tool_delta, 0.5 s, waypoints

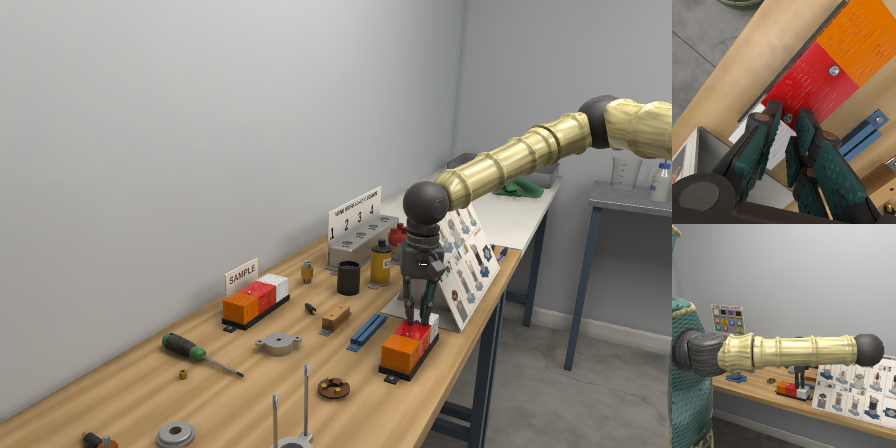R 179 499 979, 0 100 0, -100 0 4, 17. Camera 1435, 1 31 95, 100 -3 0

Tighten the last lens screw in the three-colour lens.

R506512500500500382501
